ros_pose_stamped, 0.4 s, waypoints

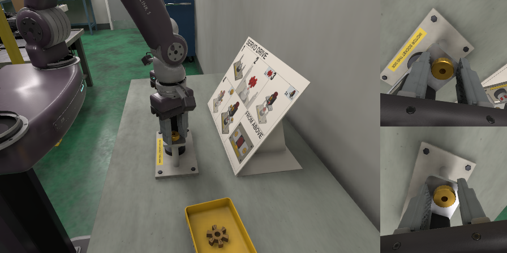R 390 -59 121, -1 -1 -100, -86 -51 1, 38. L 388 95 122, -1 0 -100, 86 52 0, 38. Base. Camera 378 -579 489, 8 83 -55, 99 -12 -4
right_pose: {position: {x: 0.3903, y: -0.0594, z: 0.1215}, orientation: {x: 0.870, y: -0.494, z: -0.003, w: 0.005}}
right_gripper: {position: 0.0382}
left_pose: {position: {x: 0.3881, y: 0.0950, z: 0.1219}, orientation: {x: -0.492, y: -0.870, z: 0.000, w: 0.003}}
left_gripper: {position: 0.0379}
base: {forward: 0.0000, left: 0.0000, turn_left: 0.000}

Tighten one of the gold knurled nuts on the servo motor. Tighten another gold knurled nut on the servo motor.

right_pose: {position: {x: 0.3886, y: -0.0598, z: 0.1209}, orientation: {x: 0.778, y: -0.628, z: 0.000, w: 0.004}}
right_gripper: {position: 0.0003}
left_pose: {position: {x: 0.3891, y: 0.0963, z: 0.1212}, orientation: {x: -0.628, y: -0.778, z: -0.001, w: 0.003}}
left_gripper: {position: 0.0000}
base: {forward: 0.0001, left: -0.0001, turn_left: 0.000}
